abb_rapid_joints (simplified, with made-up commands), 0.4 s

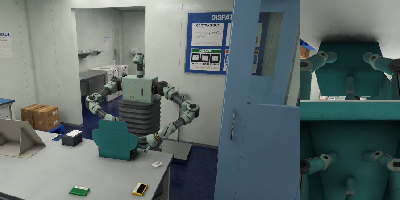R joints 78 11 -103 79 -124 87 69, 511 -15 817, -1 0 -100, -91 41 1, 56, tips 0 -36 146, 32 18 147, -31 18 146. L joints 62 57 -86 93 -67 51 30, 481 182 871, 8 -78 -62, 83 40 -39, 55, tips 0 36 147, 31 -18 147, -31 -18 147. Torso joints 399. Base. Camera 1834 709 1619, -91 -31 -26, -32 95 1
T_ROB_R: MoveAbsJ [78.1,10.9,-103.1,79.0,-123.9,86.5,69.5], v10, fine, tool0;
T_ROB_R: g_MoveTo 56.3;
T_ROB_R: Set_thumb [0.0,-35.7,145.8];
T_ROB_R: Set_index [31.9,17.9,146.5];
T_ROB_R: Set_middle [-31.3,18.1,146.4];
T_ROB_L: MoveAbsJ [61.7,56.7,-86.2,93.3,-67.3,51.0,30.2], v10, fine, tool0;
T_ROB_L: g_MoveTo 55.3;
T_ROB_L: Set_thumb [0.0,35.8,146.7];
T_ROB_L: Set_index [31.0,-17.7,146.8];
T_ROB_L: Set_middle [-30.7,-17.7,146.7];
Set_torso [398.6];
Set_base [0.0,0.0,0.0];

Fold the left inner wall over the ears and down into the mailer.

T_ROB_R: MoveAbsJ [77.3,10.9,-103.5,78.7,-124.6,85.9,70.0], v20, fine, tool0;
T_ROB_R: g_MoveTo 41.8;
T_ROB_R: Set_thumb [0.0,-35.8,146.9];
T_ROB_R: Set_index [27.4,19.1,146.6];
T_ROB_R: Set_middle [-27.3,18.2,146.5];
T_ROB_L: MoveAbsJ [75.3,50.9,-97.2,101.0,-86.8,49.8,59.1], v150, fine, tool0;
T_ROB_L: g_MoveTo 55.9;
T_ROB_L: Set_thumb [0.0,35.5,146.9];
T_ROB_L: Set_index [30.7,-17.7,146.5];
T_ROB_L: Set_middle [-31.7,-18.7,146.7];
